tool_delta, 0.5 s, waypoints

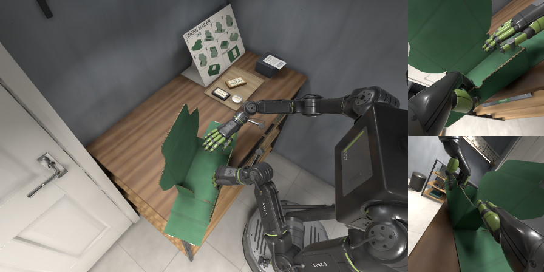R 84 897 563, -31 89 -35, -70 -46 -55, 29, tips 53 104 75, 27 143 97, 4 153 102, -17 146 96, -40 124 83. L 79 865 386, -8 100 1, 92 8 -38, 0, tips 15 -44 122, 20 -55 124, 4 -55 124, -13 -54 122, -28 -55 109. Base. Camera 1770, 0 82 58, 100 0 0

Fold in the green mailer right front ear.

R488483509506505499503t504497502i500500500m500500500r495494505l500488512 L516501514497499496500t506465478i500520491m501509496r501507497l501502499 B498526485
